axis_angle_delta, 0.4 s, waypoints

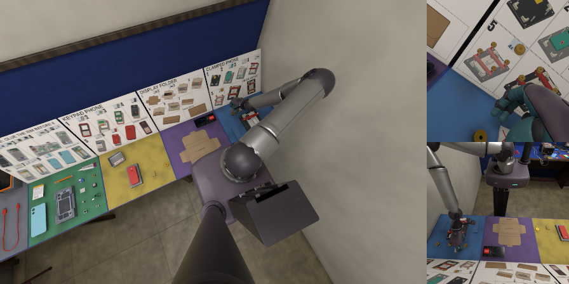R 479 -235 62, 4 0 -100, 100 1 4, 38, tips 15 20 124, 24 73 125, 7 73 125, -10 40 66, -21 39 59. Base. Camera -7 130 933, 33 -14 -93, -39 -92 0

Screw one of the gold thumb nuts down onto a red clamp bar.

position: -0.2 -0.2 -3.6; rotation: 0.12 0.09 0.99 0.5; thumb: 0.0 0.0 0.0; index: 0.0 0.0 0.0; middle: 0.0 0.0 0.0; ring: 0.0 0.0 0.0; little: 0.1 0.0 -0.1
base: 0.0 0.0 0.0
